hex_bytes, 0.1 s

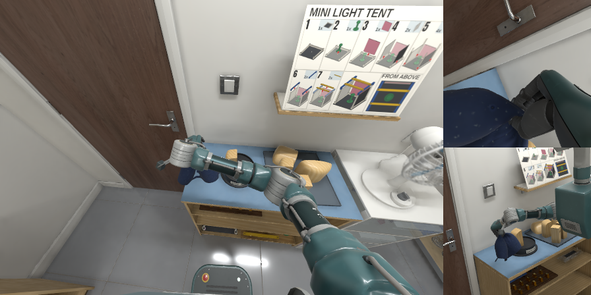R -105 523 427, 32 91 25, -34 -13 93, 0, tips 17 35 122, 22 49 125, 5 44 124, -12 49 119, -28 87 110. Base. Camera 707, 0 75 66, 100 0 0

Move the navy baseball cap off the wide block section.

8307BA865800800800FFF800800800800800800800800800800800800800800800800800800
